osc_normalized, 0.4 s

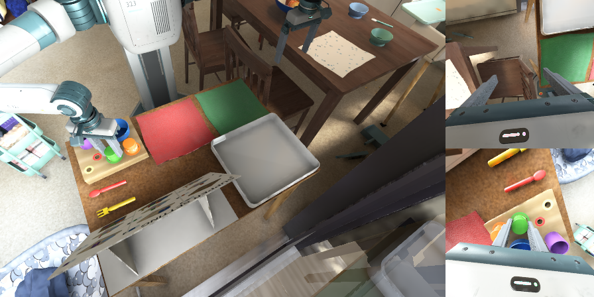R 507 -332 62, 1 0 -100, -57 -82 -1, 41. L 512 417 209, 0 0 -100, 0 -100 0, 128. Base. Camera 1026 -227 750, -43 30 -85, 51 86 5

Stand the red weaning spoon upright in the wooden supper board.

[0.001, -0.004, -0.001, -0.005, 0.005, 0.000, 0.17, 0.000, 0.000, 0.000, 0.000, 0.000, 0.000, -1.00, 0.000, 0.000, 0.000]
